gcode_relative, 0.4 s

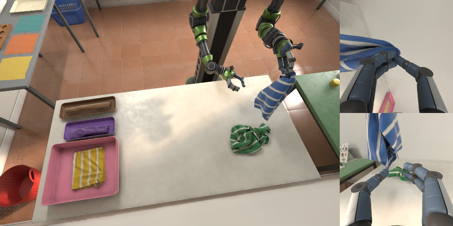R 475 -45 194, 93 36 -1, 36 -93 0, 32, tips 0 -25 146, 12 24 146, -12 24 146. L 600 43 467, 96 0 -29, 28 -27 92, 0, tips 0 5 142, 12 -7 145, -12 -4 143. Base. Camera 1014 -570 1057, -44 5 -90, 15 99 -1

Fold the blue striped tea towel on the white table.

T1 G91 G1 X7.3 Y2.7 Z7.3 A0.8 B-1.2 C-2.5 S30.3
T1 M100 (thumb) 0.0 1.3 -0.1
T1 M100 (index) 0.0 -0.9 -0.1
T2 G91 G1 X6.8 Y-4.9 Z10.2 A-8.3 B7.5 C3.2 S0.0
